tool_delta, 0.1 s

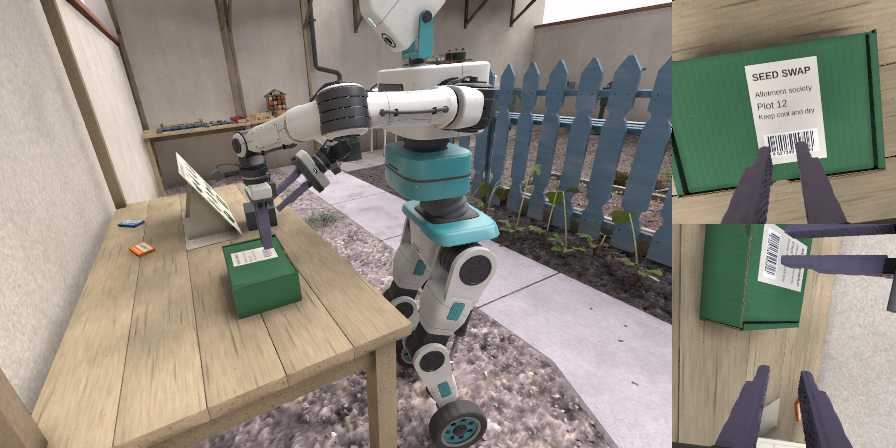R -209 340 964, -78 53 -32, -49 -85 -20, 30. L -215 390 803, 0 100 0, -39 0 92, 25. Base. Camera 510, -3 40 91, 100 8 0

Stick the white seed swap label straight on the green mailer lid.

R500500499500500500500 L495466473500500500500 B500500500
